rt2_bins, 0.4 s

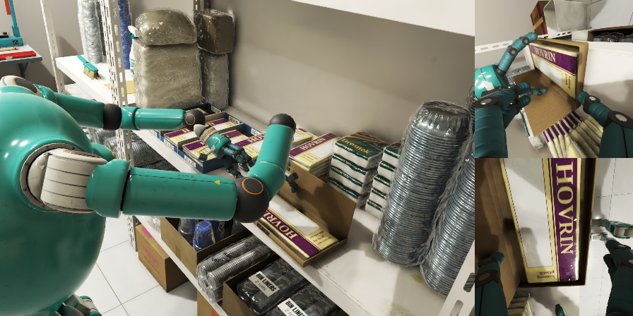R 573 -230 909, 0 1 -100, -100 5 0, 126, tips 0 -85 140, 12 84 141, -12 84 141. L 567 -101 938, 23 -85 -48, 18 52 -83, 72, tips 0 45 146, 12 -44 146, -12 -44 147. Base. Camera -99 -860 1564, 56 67 -50, 78 -62 5

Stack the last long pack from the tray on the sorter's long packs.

0 128 128 128 128 128 128 0 128 128 128 128 128 128 128 128 128 136 123 125 96 103 125 110 128 128 128 128 128 128 128 128 128 128 128 128
